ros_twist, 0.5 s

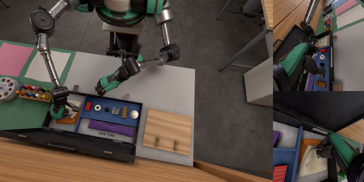R 680 -236 863, -17 -4 -98, 86 -48 -13, 0, tips 16 41 125, 18 53 126, 6 45 62, -10 43 56, -22 42 51. L 533 9 999, 6 -13 -99, -39 91 -15, 69, tips 15 -5 125, 21 -89 126, 4 -89 125, -13 -90 122, -28 -92 108. Base. Camera 789 183 1687, -35 -3 -94, -12 99 1

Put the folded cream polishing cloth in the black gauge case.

right_twist: {linear: {x: 0.000, y: -0.009, z: 0.000}, angular: {x: -0.02, y: -0.21, z: -0.64}}
right_gripper: {position: 0.000}
right_thumb: {thumb_x: 0.000, thumb_y: 0.000, thumb_z: 0.000}
right_index: {index_x: 0.000, index_y: 0.000, index_z: 0.000}
right_middle: {middle_x: 0.000, middle_y: 0.000, middle_z: 0.000}
right_ring: {ring_x: 0.000, ring_y: 0.000, ring_z: 0.000}
right_little: {little_x: 0.000, little_y: 0.000, little_z: 0.000}
left_twist: {linear: {x: 0.000, y: 0.000, z: 0.000}, angular: {x: 0.00, y: 0.00, z: 0.00}}
left_gripper: {position: 0.070}
left_thumb: {thumb_x: 0.000, thumb_y: 0.000, thumb_z: 0.000}
left_index: {index_x: 0.000, index_y: 0.000, index_z: 0.000}
left_middle: {middle_x: 0.000, middle_y: 0.000, middle_z: 0.000}
left_ring: {ring_x: 0.000, ring_y: 0.000, ring_z: 0.000}
left_little: {little_x: 0.000, little_y: 0.000, little_z: 0.000}
cmd_vel: {linear: {x: 0.000, y: 0.000}, angular: {z: 0.000}}
